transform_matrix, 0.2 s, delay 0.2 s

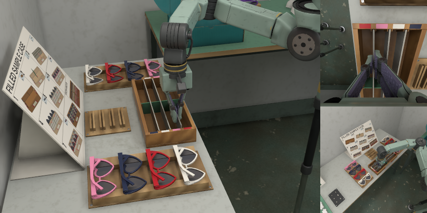R 628 175 52, 0 0 -100, 97 25 0, 2. Base. Camera 583 1171 693, 8 -85 -52, -100 -7 -3
matrix: -0.247 0.969 -0.004 0.628 0.969 0.247 0.003 0.175 0.004 -0.003 -1.000 0.052; gripper: 0.002
base: 0.000 0.000 0.000

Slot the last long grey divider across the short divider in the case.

matrix: -0.248 0.969 -0.003 0.628 0.969 0.248 0.003 0.175 0.004 -0.002 -1.000 0.045; gripper: 0.015
